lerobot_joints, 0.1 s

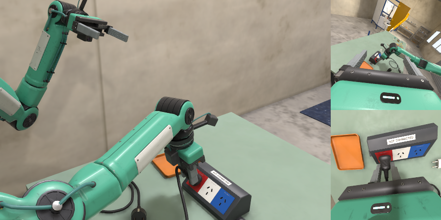R joints 66 -17 -67 51 -133 83 23, 649 238 68, 20 16 -97, 62 -79 0, 27. L joints -2 40 57 128 -78 81 -4, 415 463 376, 81 -57 -17, -51 -81 29, 110. Torso joints 626. Camera 631 -537 656, -5 89 -45, 100 6 0
{"right_j1.pos": 65.8, "right_j2.pos": -17.3, "right_j3.pos": -67.2, "right_j4.pos": 51.4, "right_j5.pos": -132.5, "right_j6.pos": 83.4, "right_j7.pos": 23.4, "right_grip.pos": 25, "left_j1.pos": -1.9, "left_j2.pos": 40.1, "left_j3.pos": 57.5, "left_j4.pos": 128.3, "left_j5.pos": -78.1, "left_j6.pos": 81.0, "left_j7.pos": -3.6, "left_grip.pos": 100, "t1.pos": 626.0}

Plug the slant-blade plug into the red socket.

{"right_j1.pos": 65.8, "right_j2.pos": -18.2, "right_j3.pos": -67.5, "right_j4.pos": 48.9, "right_j5.pos": -132.8, "right_j6.pos": 81.8, "right_j7.pos": 22.6, "right_grip.pos": 0, "left_j1.pos": -1.9, "left_j2.pos": 40.2, "left_j3.pos": 57.2, "left_j4.pos": 128.0, "left_j5.pos": -78.2, "left_j6.pos": 80.9, "left_j7.pos": -3.7, "left_grip.pos": 100, "t1.pos": 625.7}
